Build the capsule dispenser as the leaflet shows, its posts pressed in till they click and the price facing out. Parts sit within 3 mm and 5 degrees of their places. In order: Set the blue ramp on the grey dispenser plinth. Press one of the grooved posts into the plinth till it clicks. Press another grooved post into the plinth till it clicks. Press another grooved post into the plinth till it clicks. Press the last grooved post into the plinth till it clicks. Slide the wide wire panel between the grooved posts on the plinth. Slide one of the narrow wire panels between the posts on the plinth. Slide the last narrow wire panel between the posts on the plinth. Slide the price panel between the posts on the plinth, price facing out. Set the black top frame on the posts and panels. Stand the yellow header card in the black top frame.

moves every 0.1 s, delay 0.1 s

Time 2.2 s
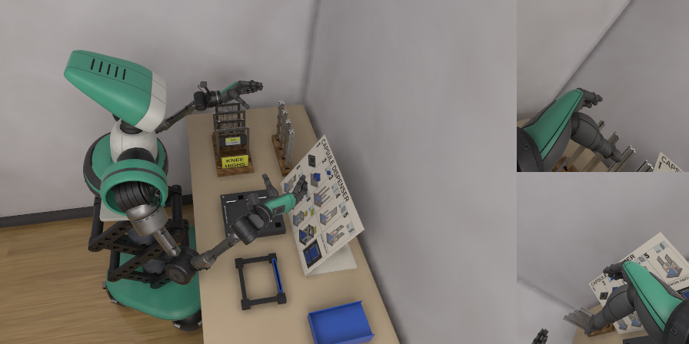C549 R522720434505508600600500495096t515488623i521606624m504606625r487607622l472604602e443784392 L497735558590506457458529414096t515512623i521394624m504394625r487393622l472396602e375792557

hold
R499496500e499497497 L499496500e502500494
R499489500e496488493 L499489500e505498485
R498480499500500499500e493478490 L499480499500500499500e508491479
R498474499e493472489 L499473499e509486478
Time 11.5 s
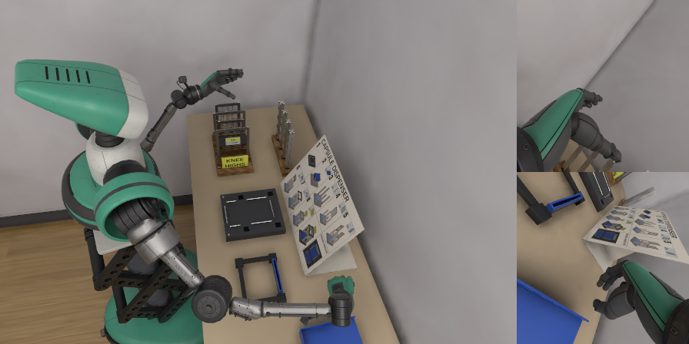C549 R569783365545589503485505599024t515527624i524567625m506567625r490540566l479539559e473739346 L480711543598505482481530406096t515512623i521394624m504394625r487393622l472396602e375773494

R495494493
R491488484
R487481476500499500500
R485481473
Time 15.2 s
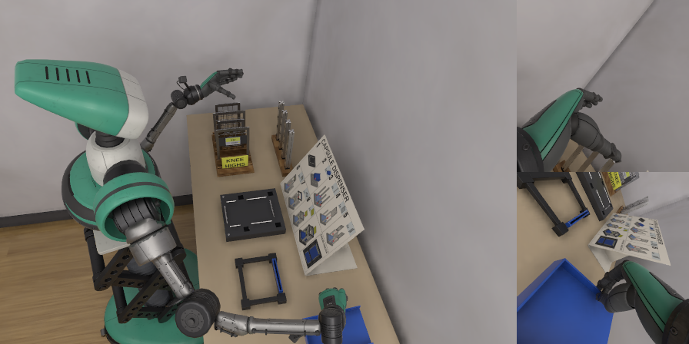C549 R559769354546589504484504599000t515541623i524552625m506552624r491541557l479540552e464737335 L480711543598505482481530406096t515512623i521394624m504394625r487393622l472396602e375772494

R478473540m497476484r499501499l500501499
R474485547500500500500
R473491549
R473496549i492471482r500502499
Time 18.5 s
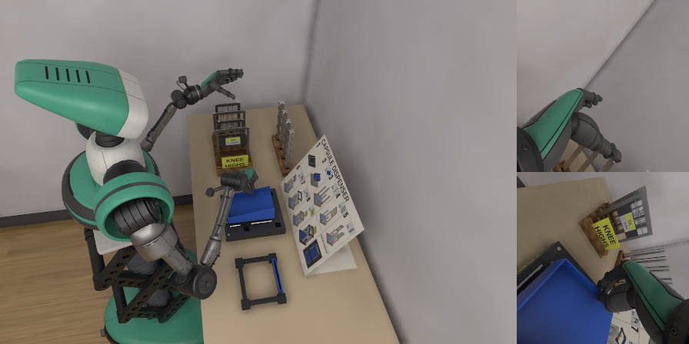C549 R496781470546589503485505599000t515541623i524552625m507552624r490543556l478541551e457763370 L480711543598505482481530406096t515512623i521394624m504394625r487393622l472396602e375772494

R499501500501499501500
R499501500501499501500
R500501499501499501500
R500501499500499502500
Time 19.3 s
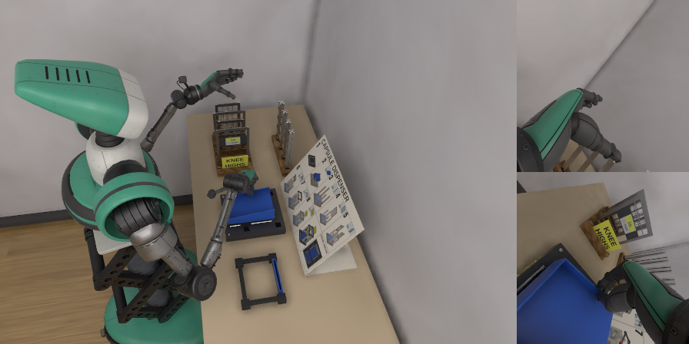C549 R496783470542590506482502598000t515541623i523552625m507552624r490543556l478541551e457763368 L480711544598505482481530406096t515512623i521394624m504394625r487393622l472396602e375772494

R500504500
R500504500
R500505500
R500504500
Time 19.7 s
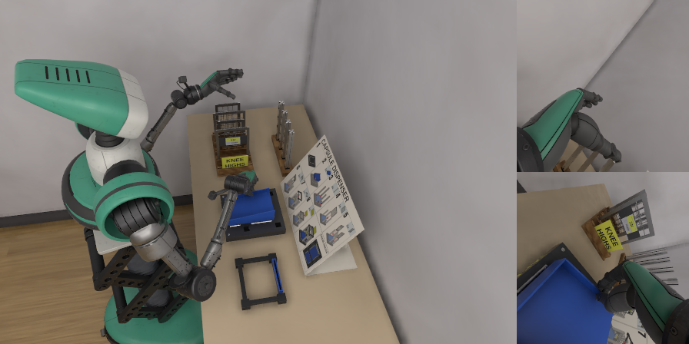C549 R496785470541591506481502598000t515541623i523552625m507552624r490543556l478541551e457763368 L480711543598505482481530406096t515512623i521394624m504394625r487393622l472396602e375772494

hold
R499500500
hold
hold
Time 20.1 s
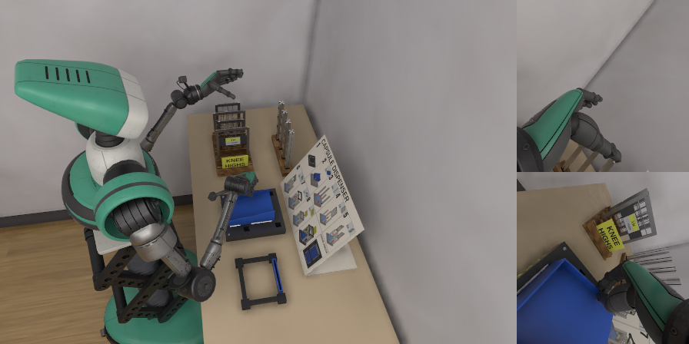C549 R496786470541591506481502598000t515541623i523552625m507552624r490543556l478541551e456763368 L480711543598505482481530406096t515512623i521394624m504394625r487393622l472396602e375772494

R500501500t506539476i494476486m498483489
Rt501515494i498491496m499494497
R500501500500500500500t500499500i500501500m500501500
Ri500501500
Rt500499499i500502500m500502500
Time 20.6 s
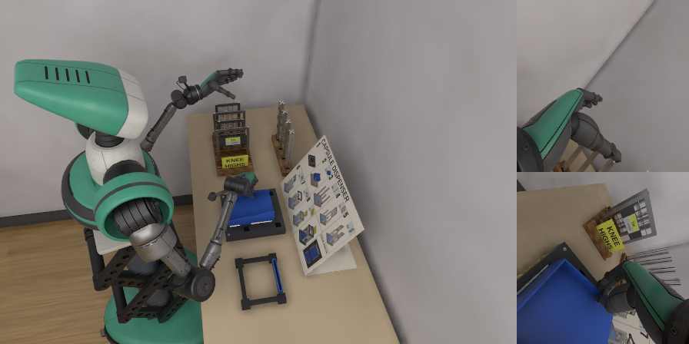C549 R496786470542591507481502598000t515538624i524554626m506553625r490543556l478541551e456763368 L480711543598505482481530406096t515512623i521394624m504394625r487393622l472396602e375772493

R501499500t500499499i500502500m500502500
R500497500t500495499i500506500m500506500r500499501l500499501
R500494500t500489500i500511500m500511500r500500503l500499504
R500489500t500490501i500510500m500510501r500499504l500499503
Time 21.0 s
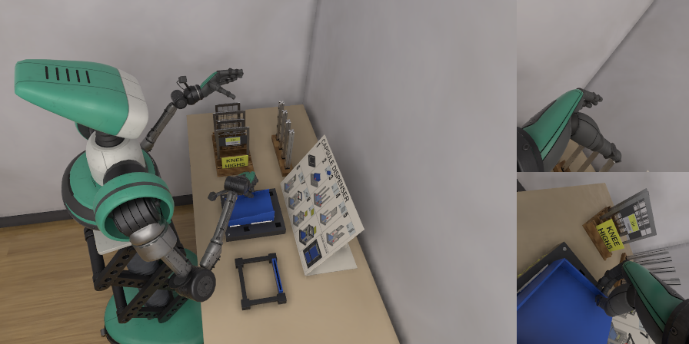C549 R496785470541591507481502598012t515533623i524560625m506560624r490542557l478541553e457763368 L480711543598505482481530406096t515512623i521394624m504394625r487393622l472396602e375772494

R500484500t500494501r500497504l501499506
R500480500r500498505
R500479500r500500504l501499504
R500482500r500501503l500500502
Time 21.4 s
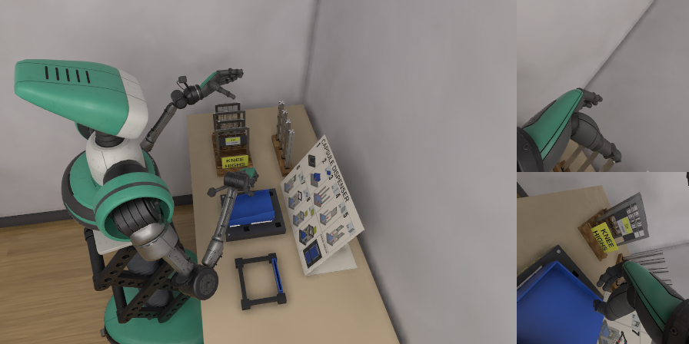C549 R496778470542591507481502598024t515527624i524566625m506566625r490540563l479539559e459762370 L480711543598505482481530406096t515512623i521394624m504394625r487393622l472396602e375772494

R500487499r500500502l500500501
hold
R500497500r500499501
hold
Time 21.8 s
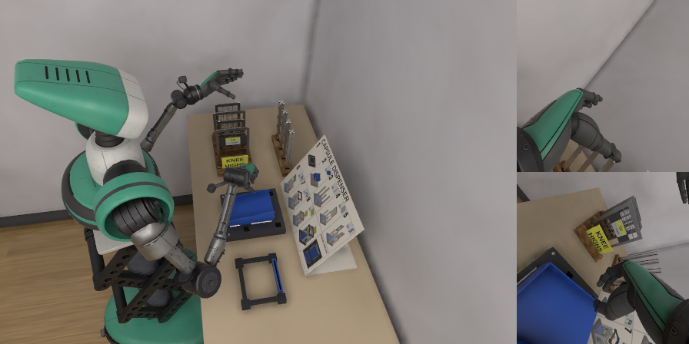C549 R496774470542591507481502598024t515527624i524566625m506566625r490540566l479539560e461762370 L480711543598505482481530406096t515512623i521394624m504394625r487393622l472396602e375772494

hold
R508497496501503499500
R517493492502506498500
R528488487503509497500
R536483484504512497500
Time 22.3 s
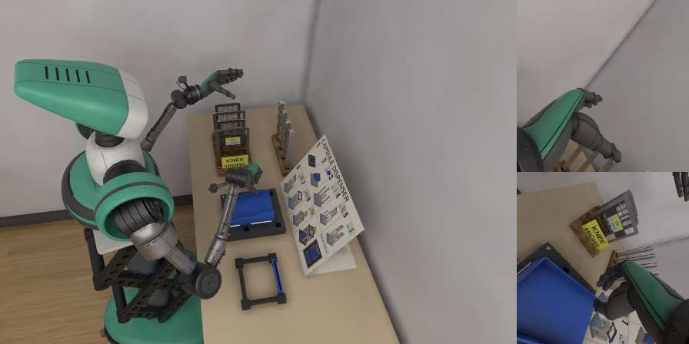C549 R502771467544590506488500599024t515527624i524566625m506566625r490540566l479539560e461761369 L480711544598505482481530406096t515512623i521394624m504394625r487393622l472396602e375772494

R540479482505513496500
R539477481505513495500
R537476481505513495500e503497497
R533477482505512495500
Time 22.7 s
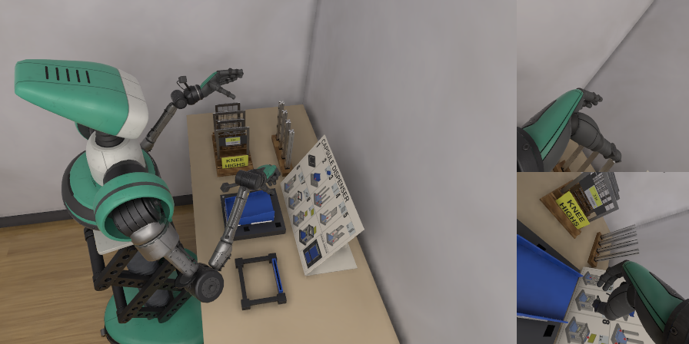C549 R519762459550587503507493600024t515527624i524566625m506566625r490540566l479539560e463759366 L480711543598505482481530406096t515512623i521394624m504394625r487393622l472396602e375772494

R525481486504509496500
R517486490503506497500
R509493495
hold
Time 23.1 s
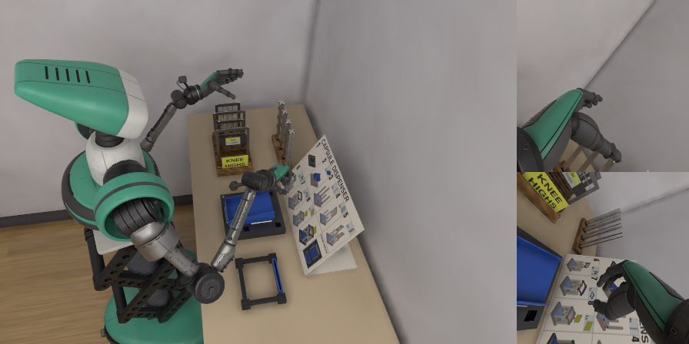C549 R527756455554584502516487598024t515527624i524566625m506566625r490540566l479539560e464758366 L480711543598505482481530406096t515512623i521394624m504394625r487393622l472396602e375772494

hold
hold
R500499500 B500502499
B500507497
B499516493
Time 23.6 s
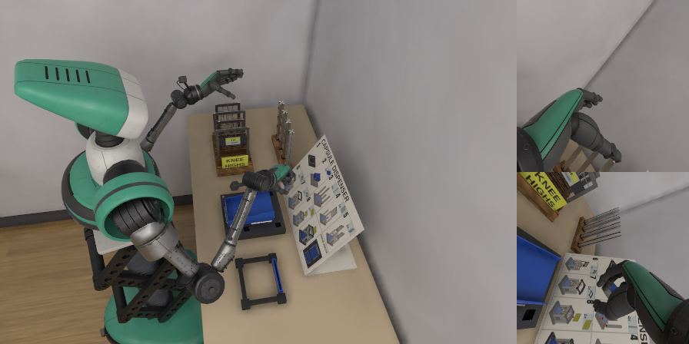C549 R527756455554584502516487598024t515527624i524566625m506566625r490540566l479539560e464758366 L480711544598505481481530407096t515512623i521394624m504394625r487393622l472396602e375772494

B498525489
B498533485
B498539482
B498546479
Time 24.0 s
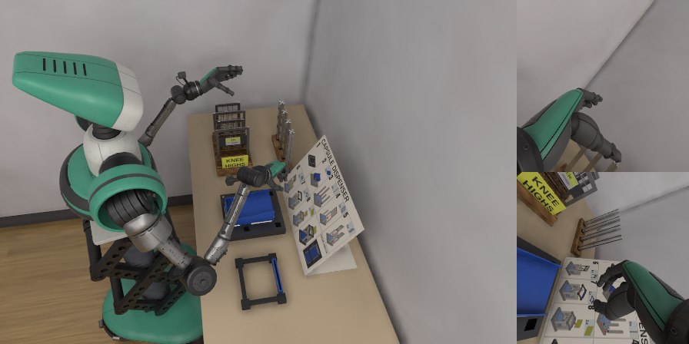C549 R521756461554584500520487597024t515527624i524566625m506566625r490540566l479539560e455758375 L478711551597505478477530407096t515512623i521394624m504394625r487393622l472396602e371772506

B498551477
B498555475
B498557474
B498559473
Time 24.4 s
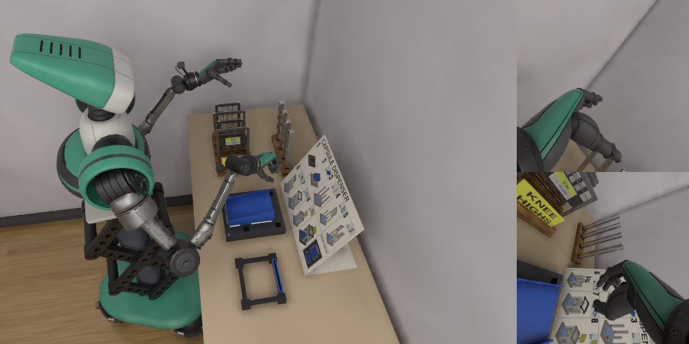C549 R513756472554584496526488596024t515527624i524566625m506566625r490540566l479539560e441758390 L477711565595505471470530409096t515512623i521394624m504394625r487393622l472396602e366772527

B498559473
B498557474
B498555475
B498551477
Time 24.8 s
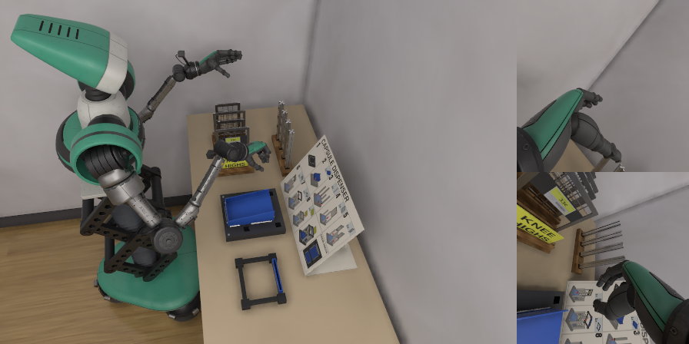C549 R505756484553584492534488593024t515527624i524566625m506566625r490540566l479539560e427758408 L476711580593505464464530412096t515512623i521394624m504394625r487393622l472396602e363772551

B498546479
B498540482
B499534484
B499526488
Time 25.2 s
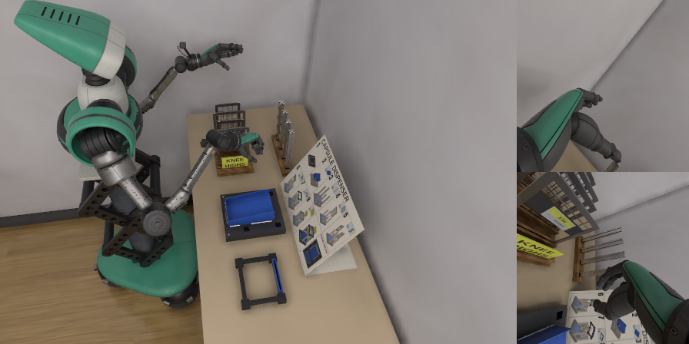C549 R500756494553584489539488591024t515527624i524566625m506566625r490540566l479539560e418758422 L476712591591505458459530414096t515512623i521394624m504394625r487393622l472396602e362772568

B499517492
B499508496
hold
hold
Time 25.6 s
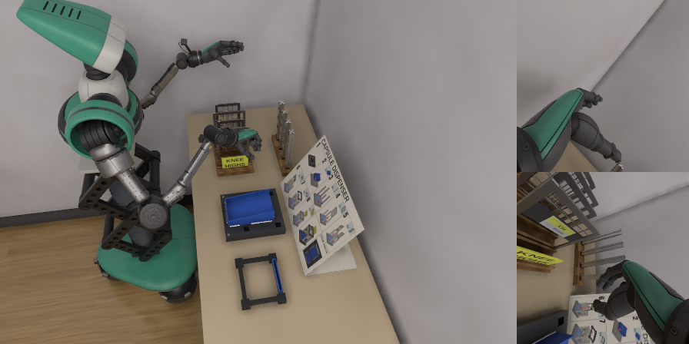C549 R499756496553584488540488591024t515527624i524566625m506566625r490540566l479539560e416758426 L476712594590505457458530414096t515512623i521394624m504394625r487393622l472396602e362772572

hold
R500500501
hold
hold
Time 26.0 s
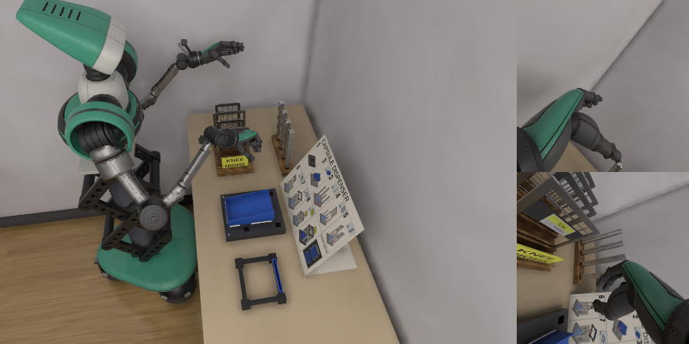C549 R499756496553584488540488591024t515527624i524566625m506566625r490540566l479539560e416758426 L476712594590505457458530414096t515512623i521394624m504394625r487393622l472396602e362772572

hold
hold
R507494504499497500500t500497500i500503500m500503500
R515488509499492500500
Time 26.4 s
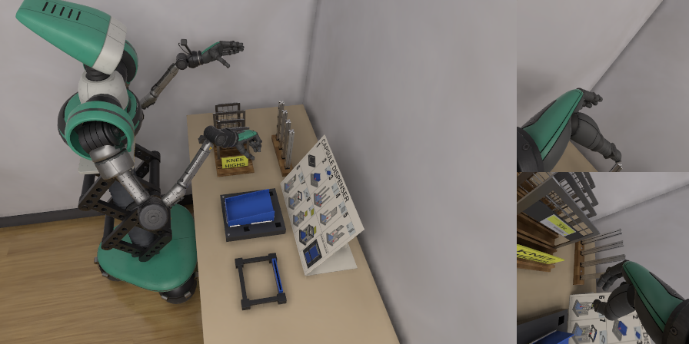C549 R500756496553584489539488591025t515526624i524567625m506567625r490540566l479539560e417757426 L476711593590505457458530414096t515512623i521394624m504394625r487393622l472396602e362772572

R524481514498487500500t500498500
R531477517497485500500m500501500
R535473520497483500500
R535472521497482501500
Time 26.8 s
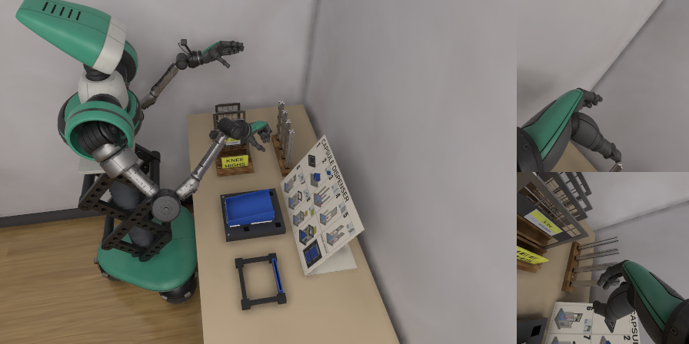C549 R512747503554584496520492598030t515524624i524569625m506569625r490540566l479539560e431749432 L476711593590505457458530414096t515512623i521394624m504394625r487393622l472396602e362772572

R535471521497481500500
R535472521497482500500
R534474520497483500500
R531479518497484500500
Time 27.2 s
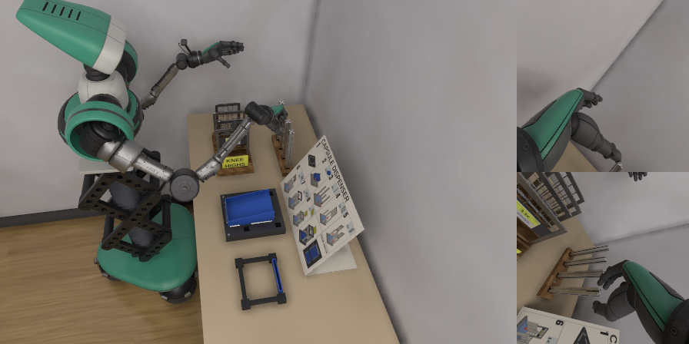C549 R526736512553585506494497600030t515524624i524569625m506569625r490540566l479539560e446734444 L476711593590505457458530414096t515512623i521394624m504394625r487393622l472396602e362772572

R523493513498488500500
R515508508499492500500
R507518503
R503519501500499499500
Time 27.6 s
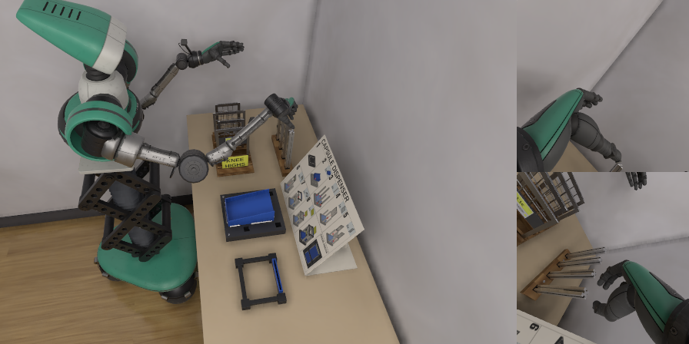C549 R533737516551585511481499598030t515524624i524569625m506569625r490540566l479539560e450726451 L476712594590505457458530414096t515512623i521394624m504394625r487393622l472396602e362772572

R500513500
R500505499
hold
hold
R501508499
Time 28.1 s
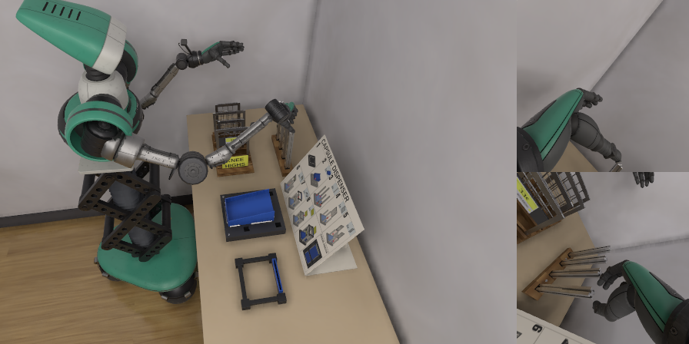C549 R534740516552585511481499598030t515524624i524569625m506569625r490540566l479539560e449728451 L476711593590505457458530414096t515512623i521394624m504394625r487393622l472396602e362772572

R502516499499501500500
R502522499
R501522500t500502500i500497500m500497500
R500520500t500504500i500495500m500495500
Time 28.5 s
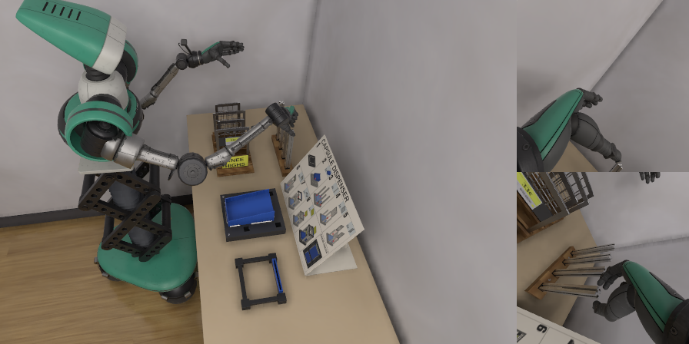C549 R534747516552585509482500598030t515524624i524569625m506569625r490540566l479539560e448731451 L476711593590505457458530414096t515512623i521394624m504394625r487393622l472396602e362772572

R500515500t500504500i500495500m500495500
R500509500t500504500i500494500m500495500
Rt500504500i500494500m500495500
R500500500i500494500m500495500
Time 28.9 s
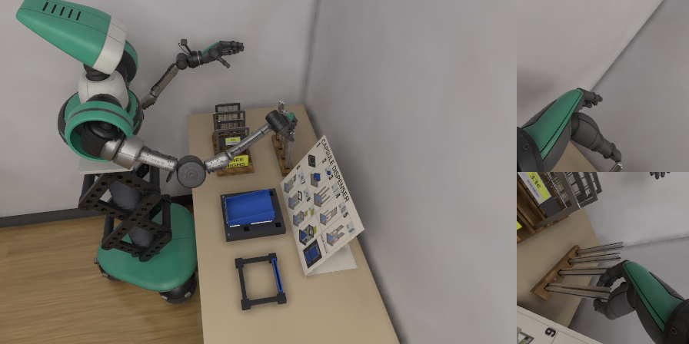C549 R534752516552585509482500598019t515529624i524562626m506563626r490540566l479539560e447733451 L476711593590505457458530414096t515512623i521394624m504394625r487393622l472396602e362772572

Rt500499500i500499500m500499500
R500501500t501505499i499498499m500498499
Rt501511497i499496498m500496498r500500498l500500497
Rt502515496i499494498m500495497r500500497l501500497
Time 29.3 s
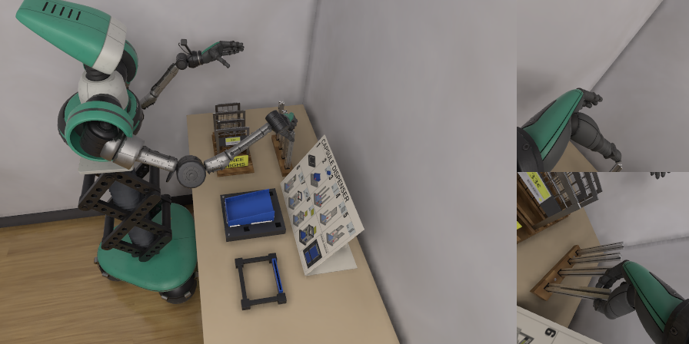C549 R534752516552585509482500598017t515529624i523560626m506561626r490540566l479539559e447733451 L476711593590505457458530414096t515512623i521394624m504394625r487393622l472396602e362772572

Rt501513496r500500497
Rt501513497i499493498m499494498r500500497l501501498
Rr500500497l500500498
R500498500r500500497l500500498
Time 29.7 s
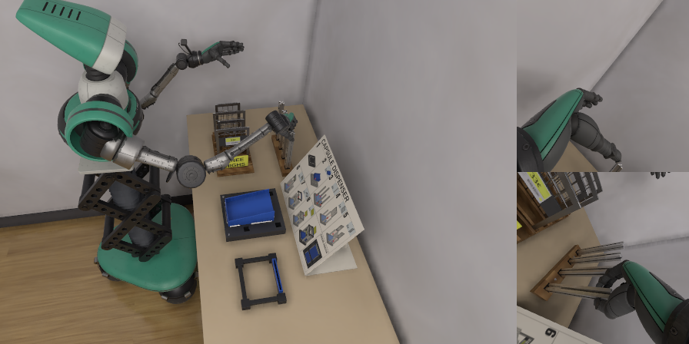C549 R534752516552585509482500598015t515530624i524560625m506561625r490540561l479540555e447733451 L476711593590505457458530414096t515512623i521394624m504394625r487393622l472396602e362772572

R500491500r500500497l500500498
R500481500
R500469500m500494497r500501498l500501498
R499462500
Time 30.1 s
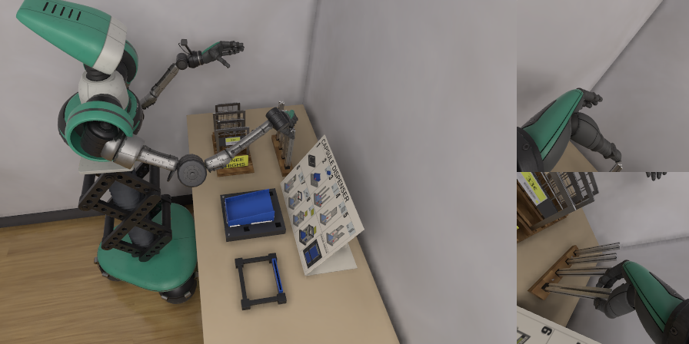C549 R535746516552585509482500598015t515530624i524560626m506561626r491540558l479540553e448730451 L476712593590505457458530414096t515512623i521394624m504394625r487393622l472396602e362772572

R499453500
R499448497r499501499l500501499
R497448487
R495454475
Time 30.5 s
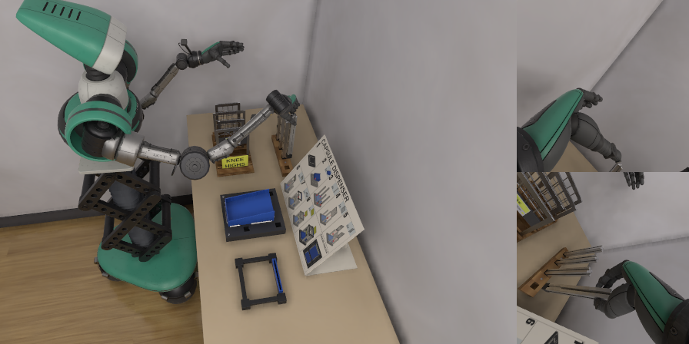C549 R534726514552585509482500598015t515530624i524560626m506560625r490541557l478541552e452721451 L476711594590505457458530414096t515512623i521394624m504394625r487393622l472396602e362772572

R494463462500499500500r500501499
R493471453
R491480447500499500500
R491486445500499500500
